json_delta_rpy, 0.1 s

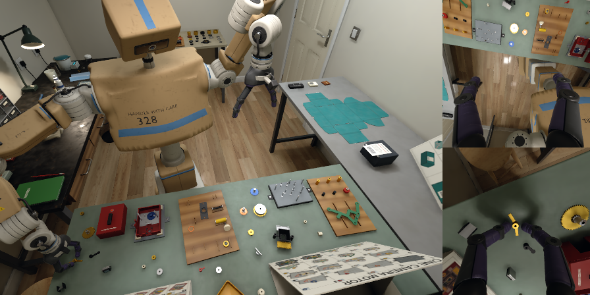R 329 -477 17, -1 0 -100, -83 55 0, 17, tips 0 -17 146, 0 16 147. L 298 280 478, 0 0 -100, 0 -100 0, 126, tips 0 75 146, 0 -74 147. Base. Camera 794 -52 888, -65 27 -71, 39 92 -1

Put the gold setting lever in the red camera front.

{}
